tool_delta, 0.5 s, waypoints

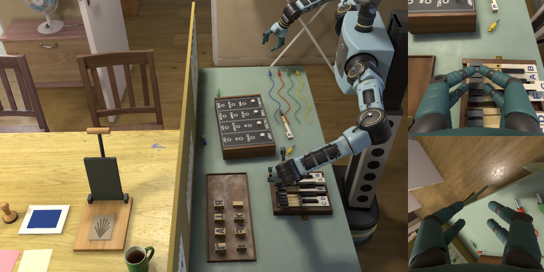R 295 1133 1945, -42 89 17, 73 44 -53, 42, tips 19 -29 131, 19 29 131, -19 29 131, -19 -29 131. L 240 1182 1074, 5 76 64, 100 -4 -2, 4, tips 19 12 128, 19 -8 126, -19 -21 131, -19 21 131. Base. Camera 1264, -3 67 74, 100 4 0

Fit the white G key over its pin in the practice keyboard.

R500500500500500500501i500501500m500500500r500500500 L490499512500500500499t500500500i500501500m500514495r500486495 B500500500
